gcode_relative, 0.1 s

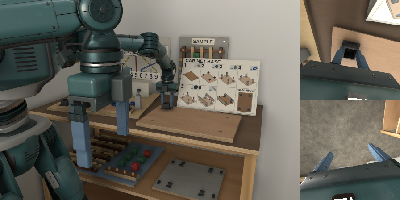R 501 -266 273, 0 0 -100, 0 100 0, 110. L 309 660 44, 0 0 -100, 100 -7 0, 38. Base. Camera 716 -604 462, -36 89 -29, 93 37 0

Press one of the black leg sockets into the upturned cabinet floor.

T2 G91 G1 X0.0 Y0.0 Z0.0 A0.0 B0.0 C0.0 S29.9
